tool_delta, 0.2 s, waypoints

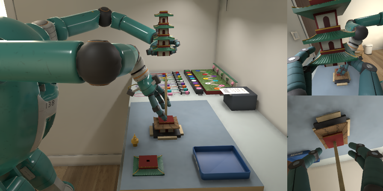R 63 357 778, 50 86 2, 15 -11 98, 67, tips 0 -43 146, 12 42 147, -12 42 147. L 69 172 922, 2 4 -100, -98 21 -1, 56, tips 0 29 145, 12 -58 147, -12 -29 148. Base. Camera 464, -1 36 93, 100 3 0

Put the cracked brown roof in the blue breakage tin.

R503499519500500499501t500500500i500500500m500501501 L501500500500500500485t500486497i500499500m500522494 B500500500
